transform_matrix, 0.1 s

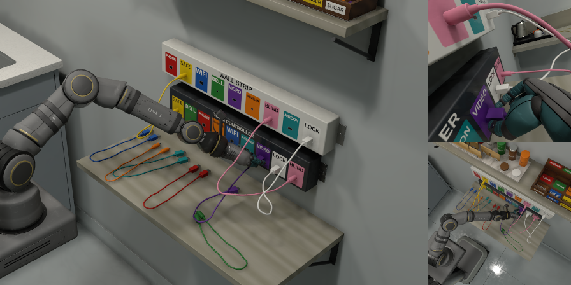R 654 -296 142, 86 -6 -51, -14 -98 -12, 10, tips 8 26 104, 13 59 106, 6 38 53. Base. Camera -462 -1205 1139, 60 58 -55, 71 -70 3
matrix: 0.490 -0.138 0.860 0.654 -0.172 -0.983 -0.060 -0.296 0.854 -0.118 -0.506 0.142; gripper: 0.010; thumb: 0.008 0.026 0.104; index: 0.013 0.059 0.106; middle: 0.006 0.038 0.053
base: 0.000 0.000 0.000

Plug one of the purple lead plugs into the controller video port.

matrix: 0.490 -0.138 0.861 0.649 -0.172 -0.983 -0.060 -0.295 0.855 -0.118 -0.505 0.149; gripper: 0.016; thumb: 0.012 0.020 0.105; index: 0.013 0.060 0.106; middle: 0.006 0.036 0.059
